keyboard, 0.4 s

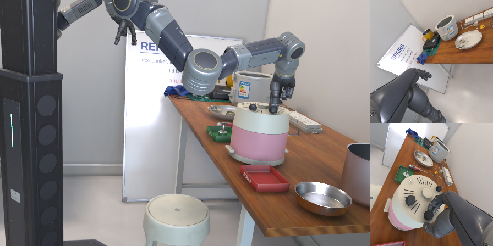R 323 248 1134, 0 100 -1, 27 1 96, 31, tips 16 24 124, 23 70 126, 6 70 125, -10 41 59, -22 40 54. L -265 111 1633, 0 100 0, -55 0 -83, 96, tips 15 12 123, 23 -106 124, 6 -106 125, -10 -40 66, -21 -39 60. Base. Camera 460, 2 28 96, 100 -9 0

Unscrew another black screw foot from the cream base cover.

R> a2 w2 e45 thumb -1 0 0 ring 0 1 5 little -1 0 1
